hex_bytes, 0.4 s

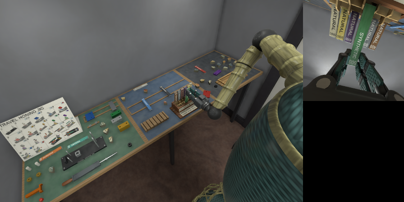R 190 761 821, -53 -8 84, -85 0 -53, 24. Base. Camera 954, -8 71 70, 99 11 0

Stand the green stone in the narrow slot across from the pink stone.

87A80A806800800800DAA800800800
